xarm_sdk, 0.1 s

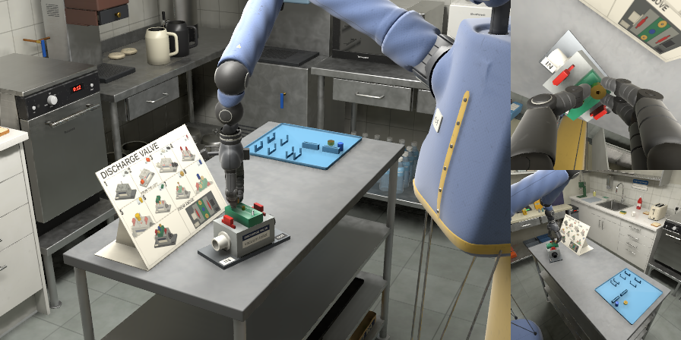R 623 -337 143, -2 -3 -100, -18 -98 4, 14, tips 0 -18 176, 15 17 177, -15 18 177. Base. Camera 775 1456 1025, -11 -91 -40, -99 13 -2
arm.set_servo_cartesian([623.3, -337.4, 143.3, 178.0, 0.8, -10.3])
arm.set_gripper_position(76)
arm.move_thumb(0.0, -18.4, 175.5)
arm.move_index(15.2, 17.1, 177.0)
arm.move_middle(-15.2, 18.2, 177.3)
base.move(0.0, 0.0, 0.0)

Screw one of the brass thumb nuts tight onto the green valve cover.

arm.set_servo_cartesian([625.1, -338.6, 142.9, 177.5, 0.7, -29.3])
arm.set_gripper_position(2)
arm.move_thumb(0.0, -7.4, 171.5)
arm.move_index(15.2, 7.9, 173.4)
arm.move_middle(-15.2, 6.2, 173.3)
